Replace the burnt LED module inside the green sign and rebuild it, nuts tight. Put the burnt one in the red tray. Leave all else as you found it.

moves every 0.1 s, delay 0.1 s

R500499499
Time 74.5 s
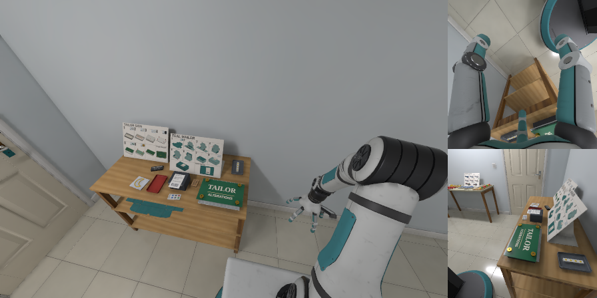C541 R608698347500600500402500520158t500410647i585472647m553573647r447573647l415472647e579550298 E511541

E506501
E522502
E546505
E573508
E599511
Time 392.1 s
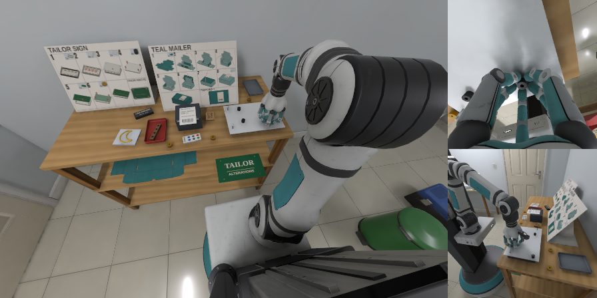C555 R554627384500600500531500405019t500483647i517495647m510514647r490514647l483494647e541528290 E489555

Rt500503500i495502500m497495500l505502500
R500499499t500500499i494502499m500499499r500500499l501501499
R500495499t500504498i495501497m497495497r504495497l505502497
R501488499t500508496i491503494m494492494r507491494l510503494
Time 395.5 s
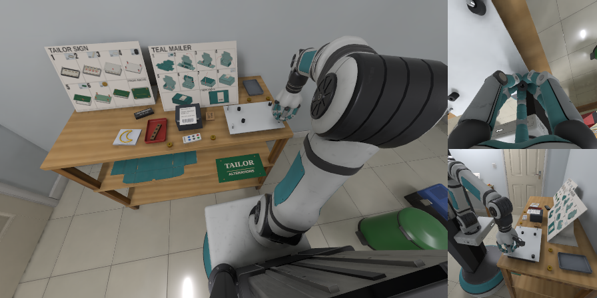C555 R568625384500600500531500405004t500490644i509497644m505508644r494508644l490497645e544529292 E489555

R501503500500500500500r505494496l507503496
Ri495502497
Rr505494496
R501502500
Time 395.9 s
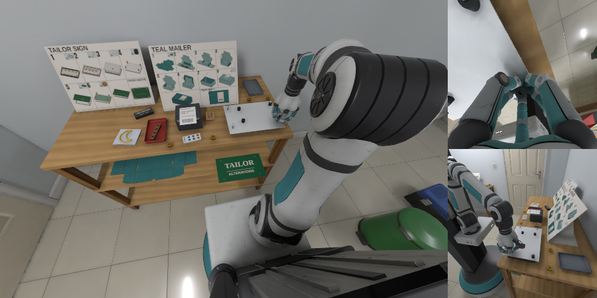C555 R568626384500600500531500405002t500492644i507498643m505508644r494508644l491497644e544529292 E489555

R501497500
R501492500
R501486501
R501479500t500503498m495494495l507504495
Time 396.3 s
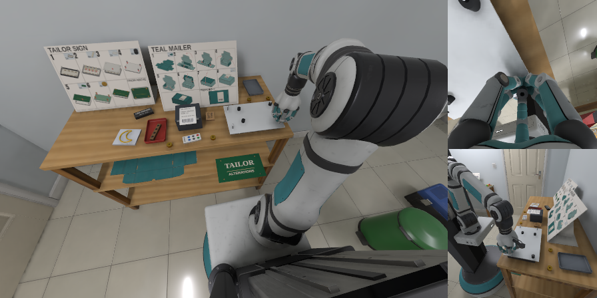C555 R568625384500600499531500405003t500491644i508497644m505508644r494508644l491497645e544529291 E489555

R500477499
R500479499t500503499i496501498m497496497r503496497l505502497
R500484499m497495497r504495497l506502497
R501487499t500499502i502499503m501501502r499501502l499499502
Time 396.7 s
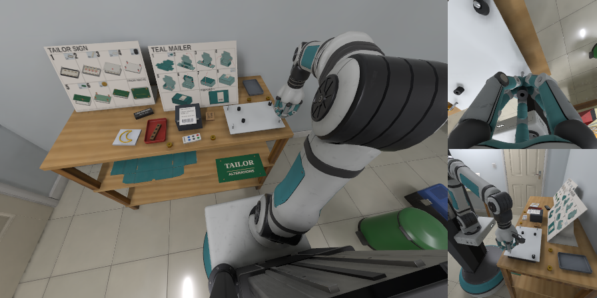C555 R568617385500600500531500405002t500491644i508497644m505507644r494507644l492497644e543528289 E489555

R501493499t500502501i500500502m500499502r501499502l501500502
Rt500504501i498501501m499498501l503501501
Rt500506500i495501500m497496500r503496500l505502500
Rt500507499i494501501m495494501r505494501l508503501
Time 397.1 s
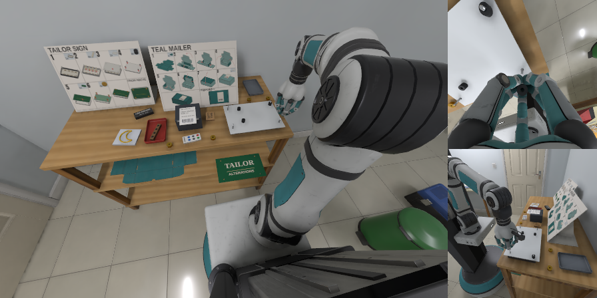C555 R568613384500600500531500405007t500489648i511497647m507509647r493510647l489496648e543528289 E489555

Rt500505498i492502501m495493501r505493501
Rt500509496i491502495m494491494r506491494l512503495
Rt500513493i486504490m491487489r509487489l517505491
Rt500515492i484505488m490485487r510485487l519506489
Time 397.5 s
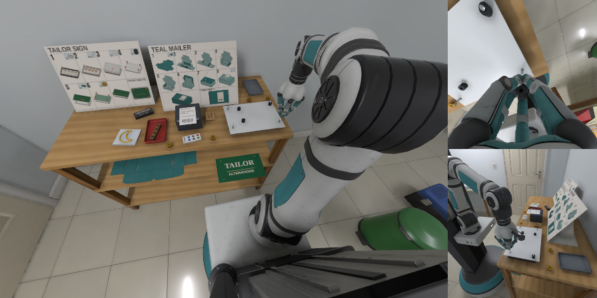C555 R568614384500600500531500405005t500490649i509497651m506509651r494509651l491497651e543528289 E489555

Rt500515492i483505489m490485488r510485488l519506489
Ri484505490
R499499500m490486489
R497499502
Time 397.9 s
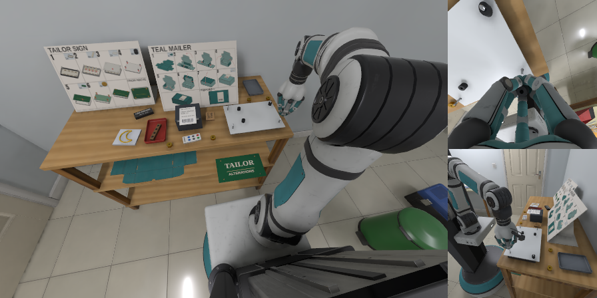C555 R568614384500600500531500405003t500492649i509498649m505508649r494508649l492498651e543528289 E489555

R493500504l519505490
R486500508
R480500511
R476500514m490486490r510486490
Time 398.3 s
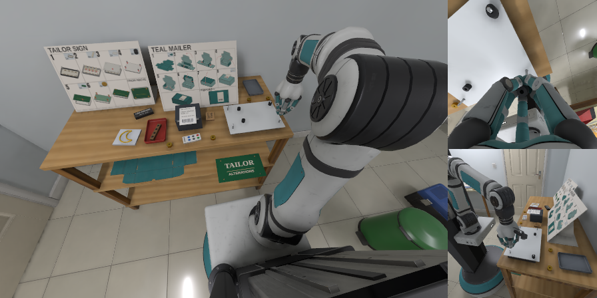C555 R564614387500600500531500405003t500492649i509498649m505508649r495508649l492498651e543528291 E489555

R474500515
R475500514
R477501513
R481504511
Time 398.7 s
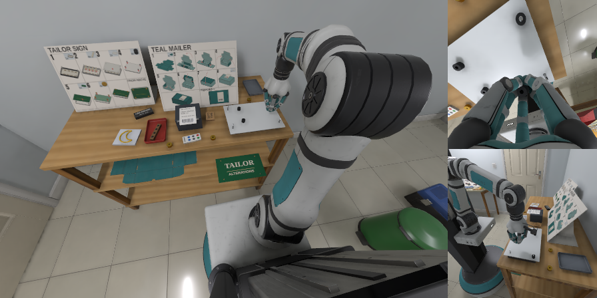C555 R553614394500600500531500405003t500492649i509498649m506508649r495508649l492498651e542530296 E489555

R485508509t500513493
R490511505
R495515502l518505490
R499516500i485504491r509486490
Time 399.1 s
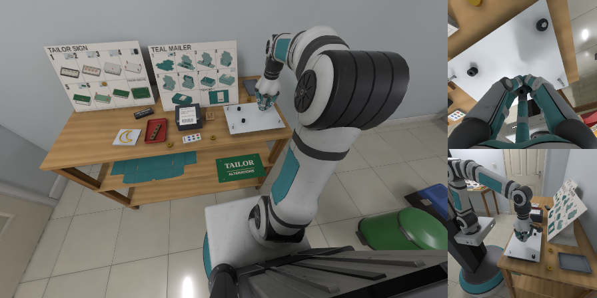C555 R547618397500600499531499405003t500492649i509498649m506508649r495508649l492498651e541531299 E489555

R501515499m491486491
R501512499
R500509499
R500505499
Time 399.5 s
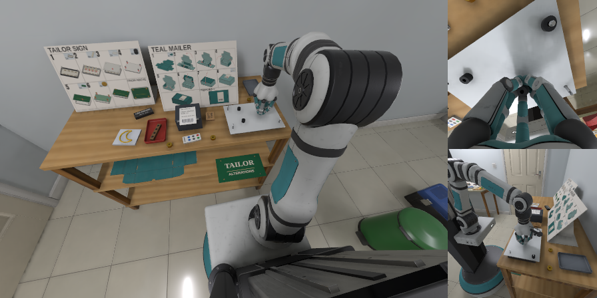C555 R547624397500600500531500405003t500492649i509498649m506509649r495509649l492498651e541531301 E489555

hold
hold
hold
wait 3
Rm502502500r498502500
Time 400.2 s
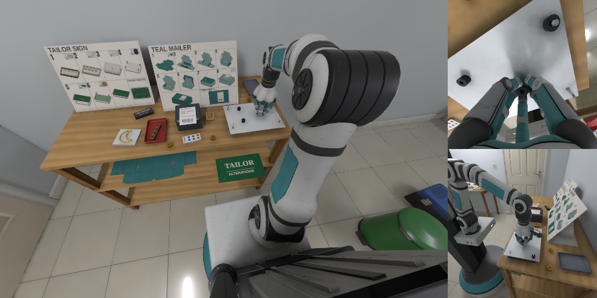C555 R546626397500600500531500405003t500492649i509498649m506509649r495509649l492498651e541531301 E489555

hold
Rt500512493m502501500r498501500
Rm503501500r497501500
Rm503501500r496500500
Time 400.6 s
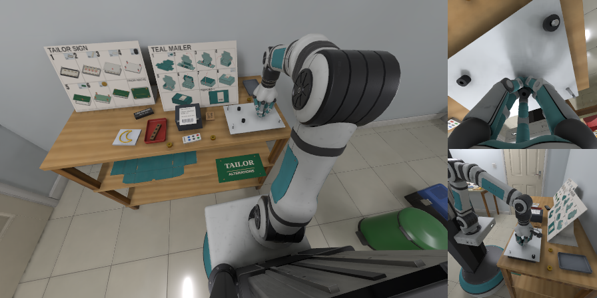C555 R546626397500600500531500405010t500495647i508502647m508515650r492515650l493502650e541531301 E489555

Rm503501500r496500500
Rm503501500r497501500
Rm503501500r498501500
Rm502501500r498502500
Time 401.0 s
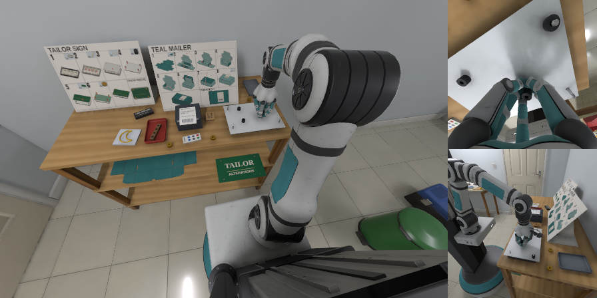C555 R546626397500600500531500405015t500496647i508504647m511518651r488518651l493504649e541531301 E489555

Rm502502500
Rm502502500r498502500
Rr499501500
Rm500500499r500500499
